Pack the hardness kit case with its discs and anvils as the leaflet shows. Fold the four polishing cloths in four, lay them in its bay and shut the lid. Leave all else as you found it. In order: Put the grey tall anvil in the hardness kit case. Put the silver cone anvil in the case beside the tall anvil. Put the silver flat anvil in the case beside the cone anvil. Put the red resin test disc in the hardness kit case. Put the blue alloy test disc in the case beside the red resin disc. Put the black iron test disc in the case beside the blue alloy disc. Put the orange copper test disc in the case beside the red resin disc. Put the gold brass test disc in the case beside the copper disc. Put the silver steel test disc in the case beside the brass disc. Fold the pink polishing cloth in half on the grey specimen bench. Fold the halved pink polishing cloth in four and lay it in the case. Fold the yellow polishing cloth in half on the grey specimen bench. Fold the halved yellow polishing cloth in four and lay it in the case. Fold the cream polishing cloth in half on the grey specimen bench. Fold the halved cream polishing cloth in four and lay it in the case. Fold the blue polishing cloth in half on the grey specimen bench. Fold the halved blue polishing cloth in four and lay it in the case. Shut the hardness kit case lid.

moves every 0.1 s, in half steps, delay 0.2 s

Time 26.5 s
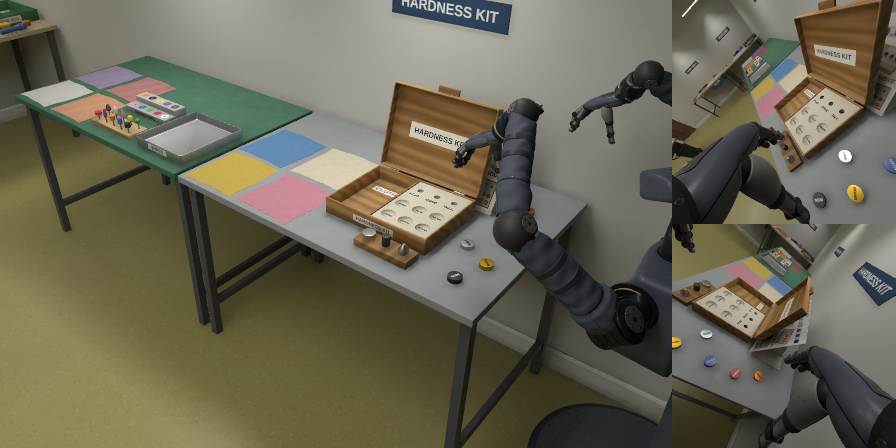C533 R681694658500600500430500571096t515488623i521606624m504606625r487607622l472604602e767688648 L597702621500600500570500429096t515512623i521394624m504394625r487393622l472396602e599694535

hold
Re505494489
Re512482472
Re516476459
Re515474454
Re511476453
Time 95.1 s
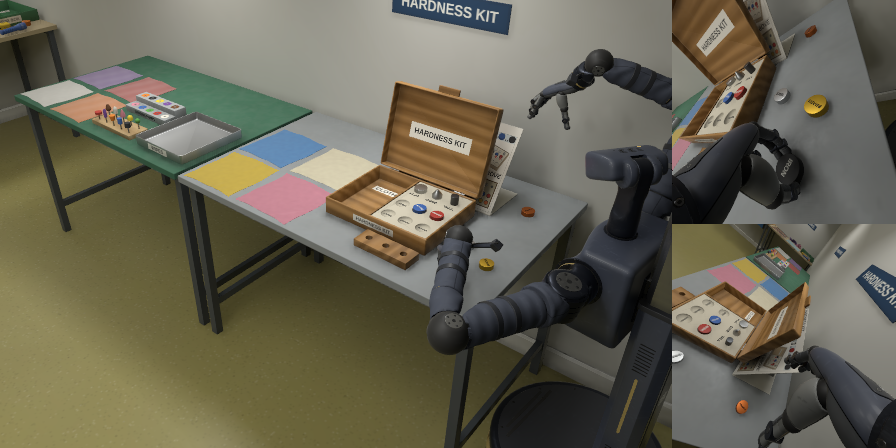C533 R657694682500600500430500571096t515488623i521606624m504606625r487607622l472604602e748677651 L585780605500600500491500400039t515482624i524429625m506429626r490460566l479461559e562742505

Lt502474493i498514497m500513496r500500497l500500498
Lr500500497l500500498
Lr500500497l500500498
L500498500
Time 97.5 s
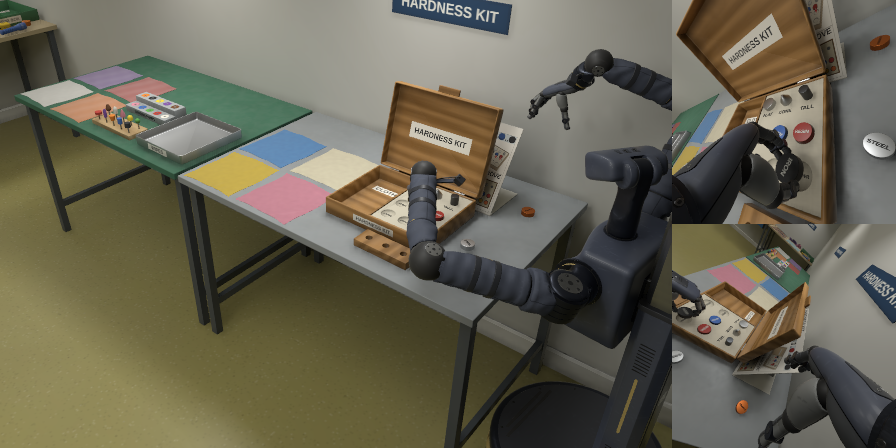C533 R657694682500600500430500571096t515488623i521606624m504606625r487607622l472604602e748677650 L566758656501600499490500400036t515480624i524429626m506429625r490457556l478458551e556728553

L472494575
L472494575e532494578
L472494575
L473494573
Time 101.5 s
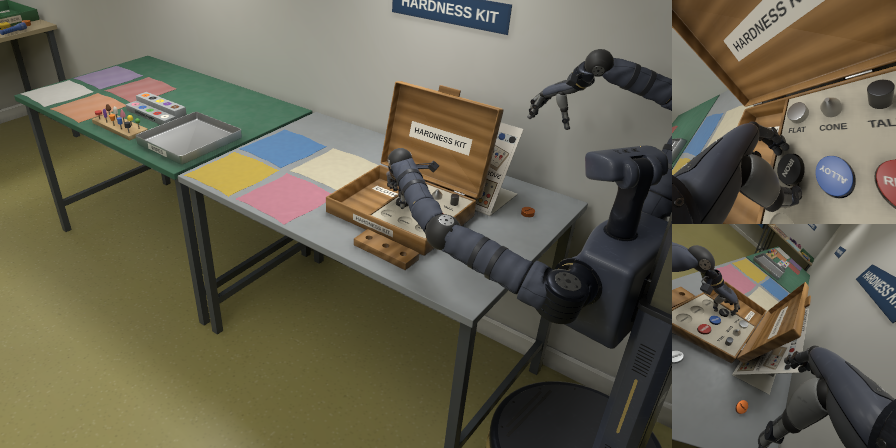C533 R657694682500600500430500571096t515488623i521606624m504606625r487607622l472604602e748677650 L553766689500600500491500400054t515488624i523419626m506419626r490460564l479461559e571733591

L500480500
L507462496
L515448490e501466490
L533452480
L556474464
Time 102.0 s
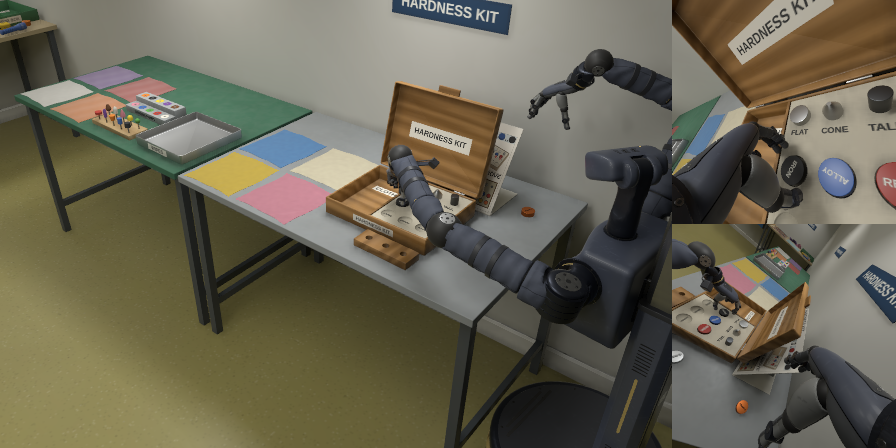C533 R657694682500600500430500571096t515488623i521606624m504606625r487607622l472604602e748677651 L554761689500600500491500400062t515491625i523414626m507414626r490460566l479461559e571729591

L571494454
L576498453
L578500454e479484450
L578500454e485480456
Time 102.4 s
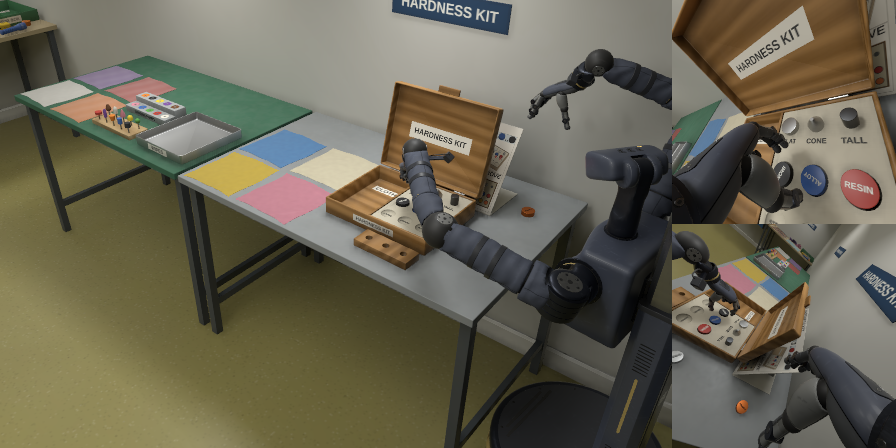C533 R657694682500600500430500571096t515488623i521606624m504606625r487607622l472604602e748677651 L565756682500600500491500400062t515491624i523414626m506414626r490460566l479461559e566726581

L578500454
L578500454
L576498453
L576498453e497482474
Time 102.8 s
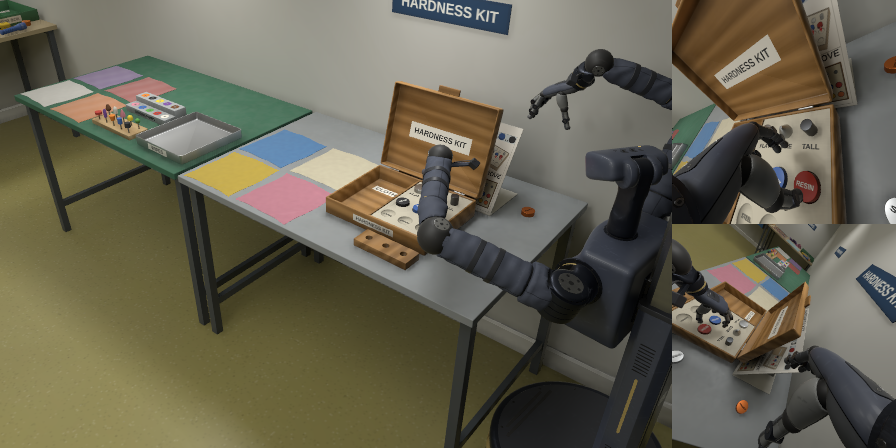C533 R658694682500600500430500571096t515488623i521606624m504606625r487607622l472604602e748677651 L584756671500600500491500400062t515491624i523414626m506414626r490460566l479461559e562722570

L579500456e503476482
L581502463
L583506478
L587508496
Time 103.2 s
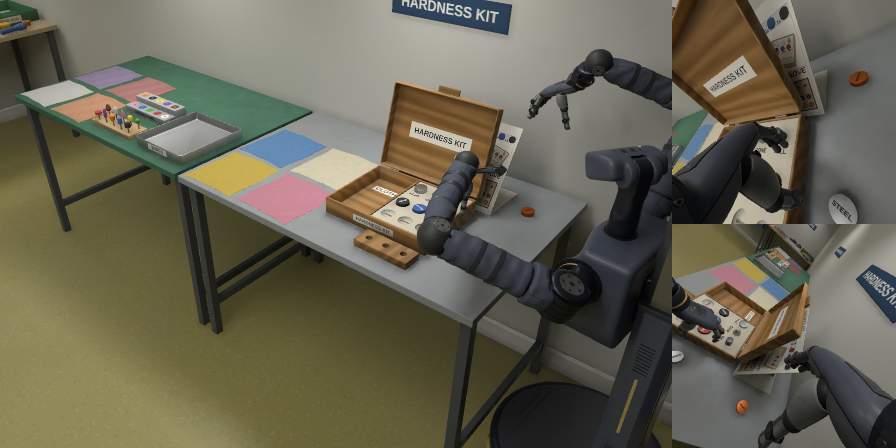C533 R657694682500600500430500571096t515488623i521606624m504606625r487607622l472604602e748677651 L599756662500600500491500400062t515491624i523414626m506414626r490460566l479461559e562719566

L585512514
L581514531e535480560
L575518544e541484566
L571518551e546492571
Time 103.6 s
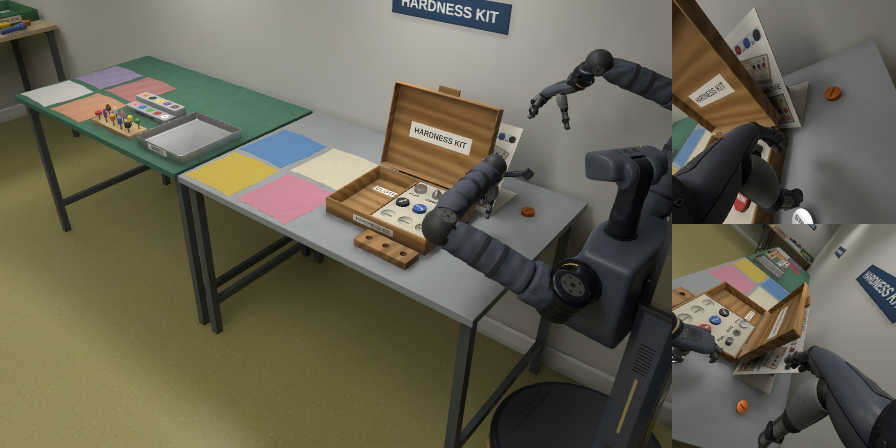C533 R657694682500600500430500571096t515488623i521606624m504606625r487607622l472604602e748677650 L617757661500600500491500400062t515492624i523414626m506414626r490460566l479461559e566715572

L567518557e549500570
L567518557e552502567
L567518557e556504566
L567518557e559506563
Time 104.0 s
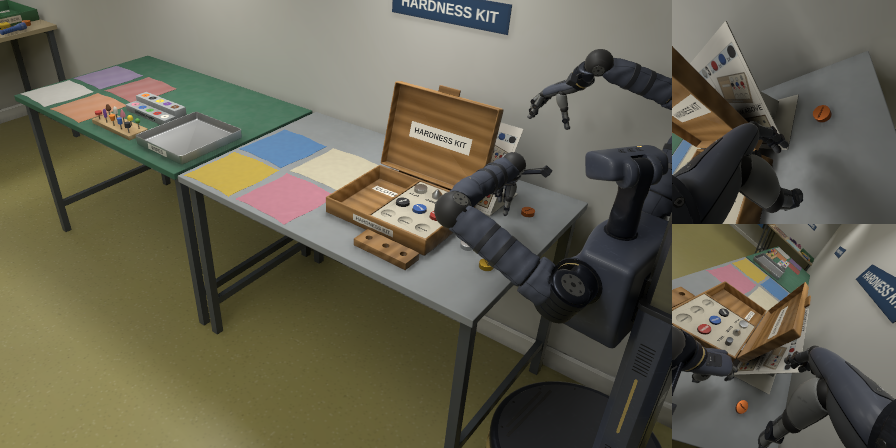C533 R657694682500600500430500571096t515488623i521606624m504606625r487607622l472604602e748677650 L633761672500600500491500400062t515492624i523414626m506414626r490460566l479461559e576713587

L566518554e560510559
L566518554e563512555
L562522551e563512549
L554528544e552524542
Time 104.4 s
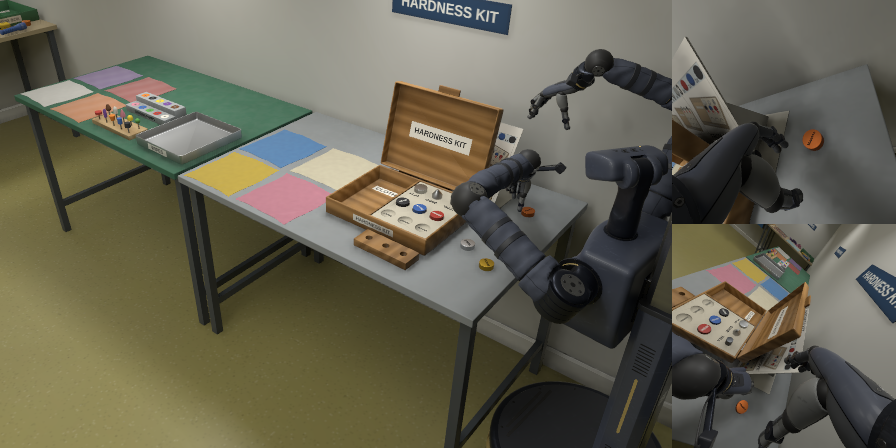C533 R657694682500600500430500571096t515488623i521606624m504606625r487607622l472604602e748677650 L647765684500600499491499400062t515492624i523414626m506414626r490460566l479461559e588714602

L535530531e530540534
L515532513e507538519
L502524501e496522507
L499510498
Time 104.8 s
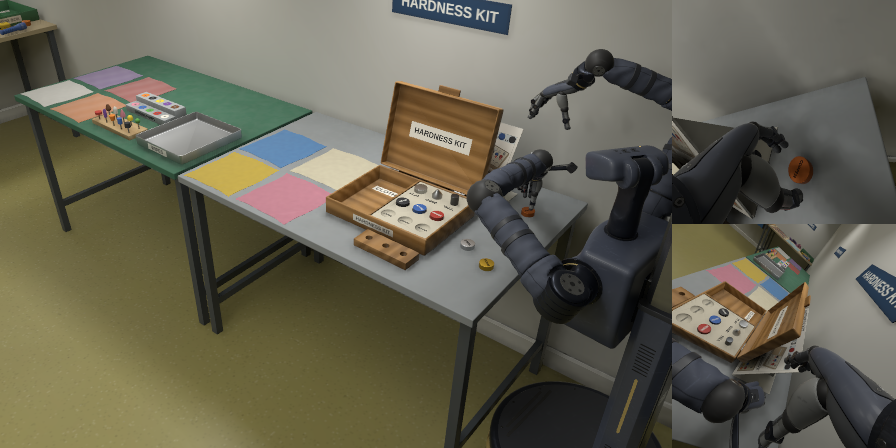C533 R658694682500600500430500571096t515488623i521606624m504606625r487607622l472604602e748677650 L659771694500600499491499400062t515492624i523414626m506414626r490460566l479461559e599720611

hold
L500500500
hold
L500502500
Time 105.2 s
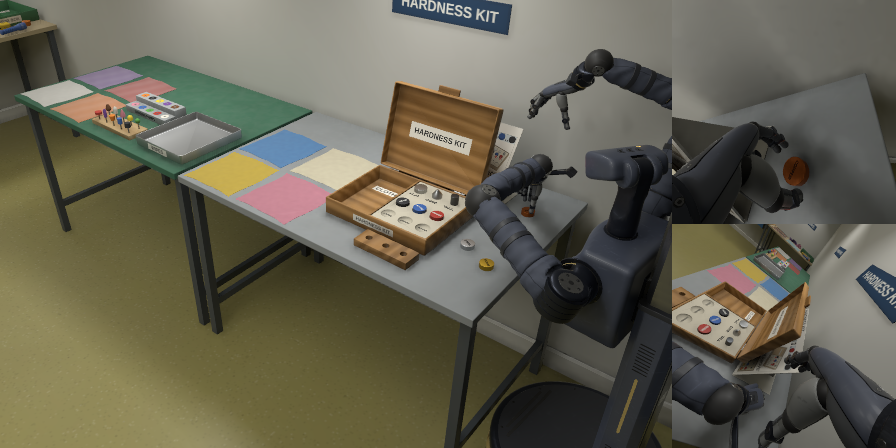C533 R657694682500600500430500571096t515488623i521606624m504606625r487607622l472604602e748677651 L659774694500600500491500400062t515492624i523414626m506414626r490460566l479461559e599723612

L501508498
L501514498
L499520498e495518503
L499522498e493526504
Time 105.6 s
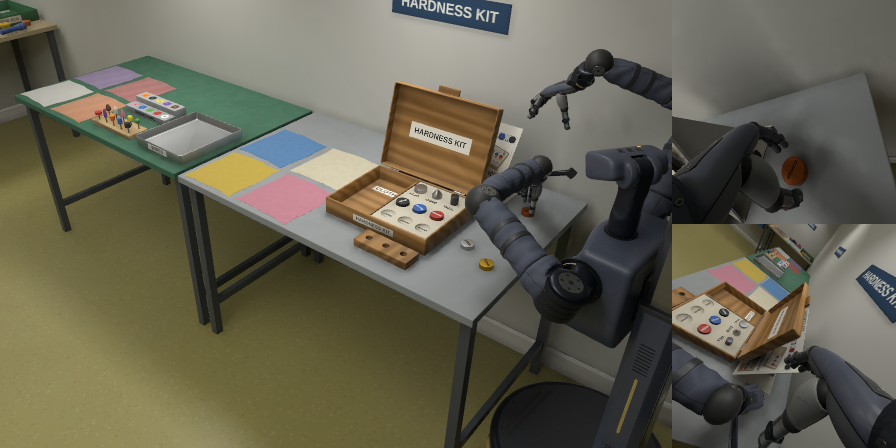C533 R658694682500600500430500571096t515488623i521606624m504606625r487607622l472604602e748677651 L659776694500600500491500400062t515492624i523414626m507414626r490460566l479461559e599723612

L499518498e493526504
L501510498e494516500
Le499508502
hold
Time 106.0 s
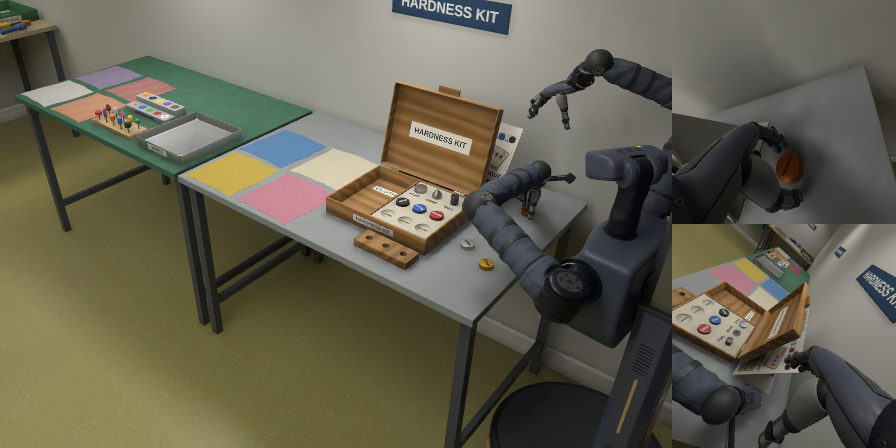C533 R657694682500600500430500571096t515488623i521606624m504606625r487607622l472604602e748677651 L659780694500600500491500400062t515492624i523414626m506414626r490460566l479461559e598728613

L500500500
hold
Lt500495500i500503500m500505500
hold
Lt500495500i500503500m500506500
Lt500496500i500504500m500506500
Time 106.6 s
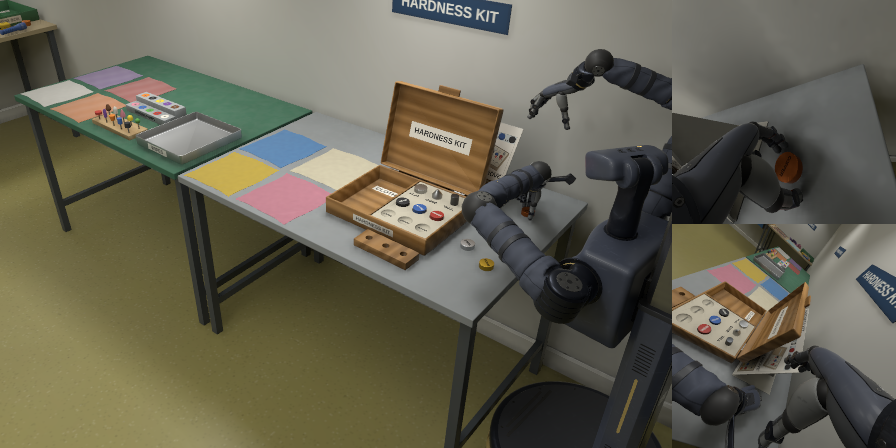C533 R657694682500600500430500571096t515488623i521606624m504606625r487607622l472604602e748677651 L659780694500600500491500400061t515491625i523415626m506415626r490460566l479461559e597729613

Lt500496500i500504500m500506500
Lt500496500i500504500m500506500
Lt500496500i500505500m500506500
Lt500496500i500505500m500503500
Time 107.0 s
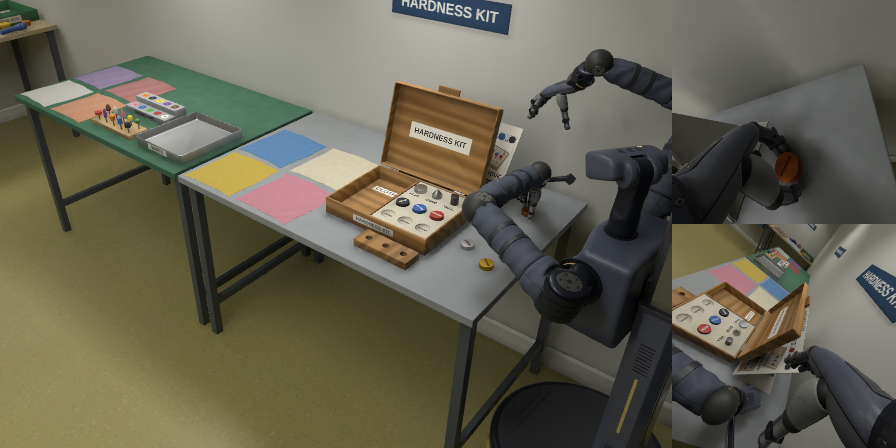C533 R657694682500600500430500571096t515488623i521606624m504606625r487607622l472604602e748677651 L659780694500600500491500400048t515485625i523420626m506423626r490460566l479461559e597729613

Lt500496500i500506500m500500499
Lt500501499i500506499
Lt500501500i500506500
Lt500494499i500504499m500504499
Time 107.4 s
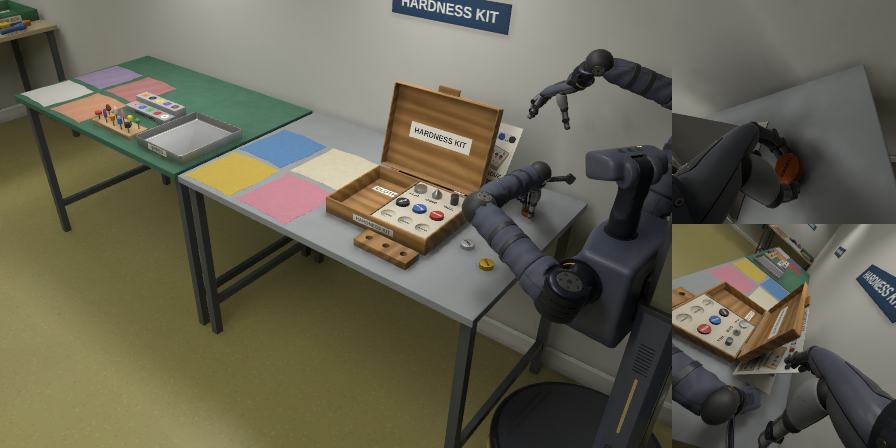C533 R657694682500600500430500571096t515488623i521606624m504606625r487607622l472604602e748677651 L659780693500600500491500400040t515482625i523426626m506426626r490460566l479461559e597729613

Lt501482497i499506498m500508498r500500498l500500498
Lt502473493i499510497m499512497r500500497
Lt503473493i499512497r500500497l501500497
Li499513497m500512496r500500497
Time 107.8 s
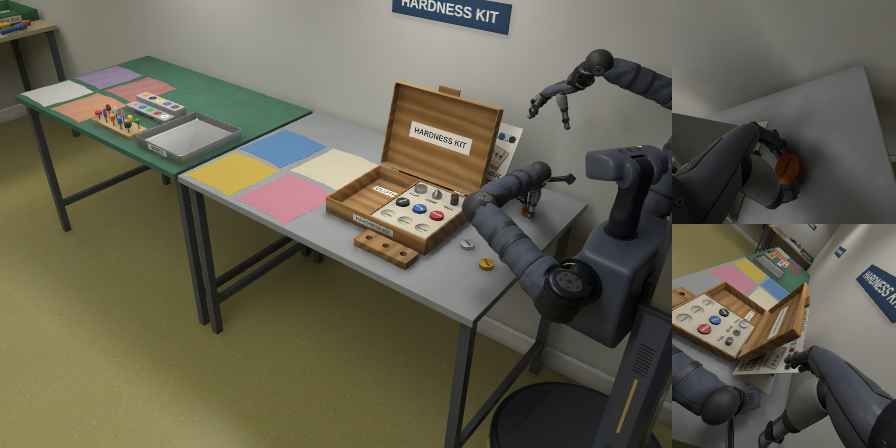C533 R657694682500600500430500571096t515488623i521606624m504606625r487607622l472604602e748677651 L659780693500600500491500400038t515481624i524429625m506428625r490460565l479461559e597729613

Lm500512496r500500497l501499498
Li498513497r500500497l500500498
Lt502474493r500500497l500500498
L500492500
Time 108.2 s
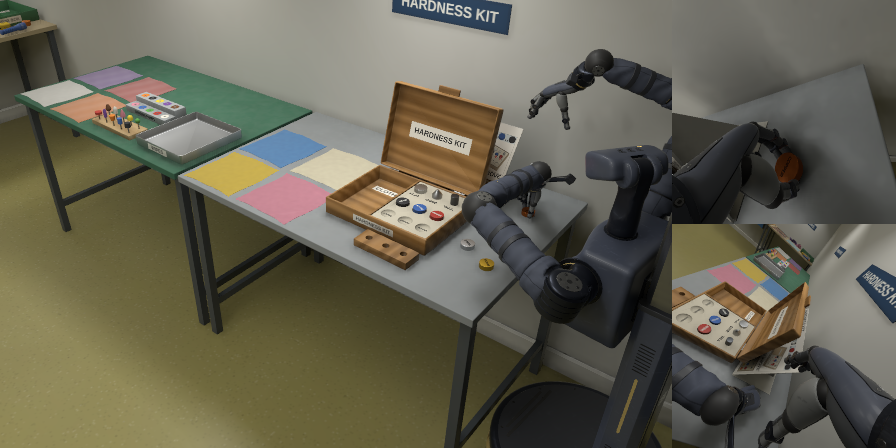C533 R657694682500600500430500571096t515488623i521606624m504606625r487607622l472604602e748677651 L659780693500600500491500400036t515480624i524429625m506428625r490460561l479460556e597729613

L500480500r500499497l500499498
L497462497
L493446494
L478442483r499499499l500499499
